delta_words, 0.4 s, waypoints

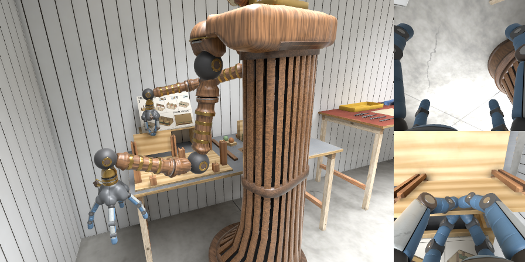R -351 462 1502, -2 100 1, -86 -2 51, 8, tips 0 -13 177, 12 -3 176, -2 14 177, -14 4 177. L -370 605 761, 0 100 0, -20 0 98, 195, tips 0 110 179, 110 0 179, 0 -110 179, -110 0 179. Base. Camera 683, -2 30 96, 100 7 0

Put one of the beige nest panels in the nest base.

R down 10 tipaway 0 close 8t492529478i468522473m520460464r537478467 L right 0
